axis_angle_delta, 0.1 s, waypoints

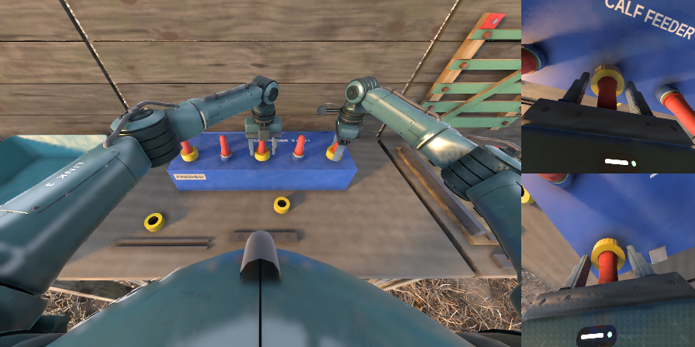R 581 -266 154, 0 1 -100, 97 -24 0, 65. L 579 -8 155, 0 1 -100, 7 -100 -1, 65. Base. Head 0 48. Camera 108 0 556, 67 0 -74, 0 -100 0

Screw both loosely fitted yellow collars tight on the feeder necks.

right position: 0.0 -0.1 0.0; rotation: 0.00 -0.01 1.00 36.3
left position: 0.0 -0.1 0.0; rotation: -0.01 -0.01 1.00 39.1
base: -0.1 0.0 0.0
head: 0.0 -0.1
